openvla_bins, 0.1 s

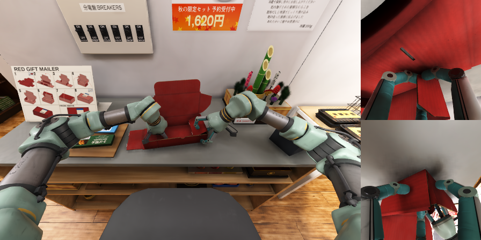R 103 61 614, -51 50 70, -73 17 -66, 54, tips 0 -33 134, 36 21 144, -26 15 132. L -98 71 662, 8 47 88, -99 11 3, 3, tips 0 11 130, 1 -8 131, -10 -4 133. Base. Head 0 42. Camera 498, 0 -74 -67

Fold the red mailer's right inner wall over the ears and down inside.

128 128 128 128 128 128 94 128 128 128 128 128 128 128 128 128 128 128 128 128 128 128 0 128 128 128 128 128 128 128 128 128 128 128 128 128 128
